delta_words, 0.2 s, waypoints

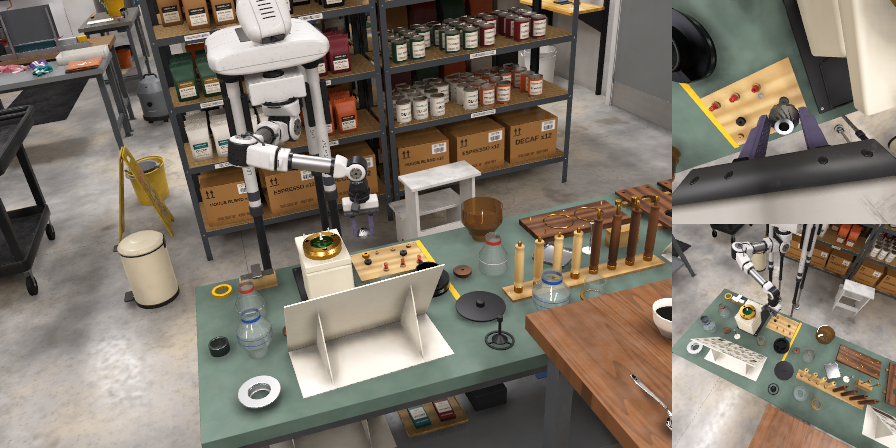R -27 963 1685, -1 100 1, -100 0 -5, 41. Base. Camera 1117, -6 48 88, 99 12 0

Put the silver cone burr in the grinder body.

R left 26 up 41 near 29 tipaway 0 close 10
